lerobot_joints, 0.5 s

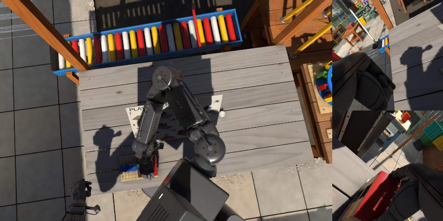R joints 78 31 -120 132 78 -39 -37, 197 -20 848, 2 0 -100, -69 72 -1, 81, tips 14 -14 102, 18 92 103, 4 90 105, -11 83 102, -24 83 88. L joints 36 81 -64 138 46 -38 44, 370 194 916, -3 -20 -98, -88 47 -7, 0, tips 18 -37 68, 15 -39 104, 5 -37 62, -9 -34 55, -19 -32 50. Torso joints 746. Base. Camera 198 -124 1933, 9 -15 -98, -81 -59 1
{"right_j1.pos": 77.7, "right_j2.pos": 30.9, "right_j3.pos": -120.2, "right_j4.pos": 131.8, "right_j5.pos": 77.7, "right_j6.pos": -39.4, "right_j7.pos": -37.2, "right_grip.pos": 100, "right_thumb_x.pos": 14.3, "right_thumb_y.pos": -13.6, "right_thumb_z.pos": 102.0, "right_index_x.pos": 18.0, "right_index_y.pos": 91.8, "right_index_z.pos": 103.1, "right_middle_x.pos": 3.8, "right_middle_y.pos": 90.1, "right_middle_z.pos": 105.1, "right_ring_x.pos": -10.7, "right_ring_y.pos": 82.6, "right_ring_z.pos": 102.5, "right_little_x.pos": -23.6, "right_little_y.pos": 83.4, "right_little_z.pos": 88.2, "left_j1.pos": 36.2, "left_j2.pos": 81.5, "left_j3.pos": -64.2, "left_j4.pos": 138.2, "left_j5.pos": 45.6, "left_j6.pos": -37.8, "left_j7.pos": 43.9, "left_grip.pos": 0, "left_thumb_x.pos": 18.1, "left_thumb_y.pos": -37.0, "left_thumb_z.pos": 67.5, "left_index_x.pos": 14.6, "left_index_y.pos": -38.9, "left_index_z.pos": 104.2, "left_middle_x.pos": 5.1, "left_middle_y.pos": -36.8, "left_middle_z.pos": 62.4, "left_ring_x.pos": -8.5, "left_ring_y.pos": -33.6, "left_ring_z.pos": 55.4, "left_little_x.pos": -18.6, "left_little_y.pos": -32.5, "left_little_z.pos": 49.9, "t1.pos": 746.0, "forward.pos": 0.0, "left.pos": 0.0, "turn_left.pos": 0.0}

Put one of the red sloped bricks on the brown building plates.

{"right_j1.pos": 77.7, "right_j2.pos": 31.0, "right_j3.pos": -119.9, "right_j4.pos": 132.2, "right_j5.pos": 77.9, "right_j6.pos": -39.6, "right_j7.pos": -36.8, "right_grip.pos": 99, "right_thumb_x.pos": 14.5, "right_thumb_y.pos": -14.1, "right_thumb_z.pos": 101.3, "right_index_x.pos": 18.1, "right_index_y.pos": 91.5, "right_index_z.pos": 102.8, "right_middle_x.pos": 3.7, "right_middle_y.pos": 89.9, "right_middle_z.pos": 105.0, "right_ring_x.pos": -10.8, "right_ring_y.pos": 83.3, "right_ring_z.pos": 102.5, "right_little_x.pos": -23.8, "right_little_y.pos": 84.5, "right_little_z.pos": 87.5, "left_j1.pos": 36.3, "left_j2.pos": 81.7, "left_j3.pos": -64.1, "left_j4.pos": 138.4, "left_j5.pos": 45.8, "left_j6.pos": -37.9, "left_j7.pos": 44.0, "left_grip.pos": 0, "left_thumb_x.pos": 18.1, "left_thumb_y.pos": -37.2, "left_thumb_z.pos": 67.6, "left_index_x.pos": 13.9, "left_index_y.pos": -39.8, "left_index_z.pos": 105.1, "left_middle_x.pos": 5.1, "left_middle_y.pos": -36.8, "left_middle_z.pos": 62.3, "left_ring_x.pos": -7.9, "left_ring_y.pos": -34.1, "left_ring_z.pos": 55.4, "left_little_x.pos": -18.6, "left_little_y.pos": -32.5, "left_little_z.pos": 49.8, "t1.pos": 745.1, "forward.pos": -0.1, "left.pos": 0.1, "turn_left.pos": 0.0}
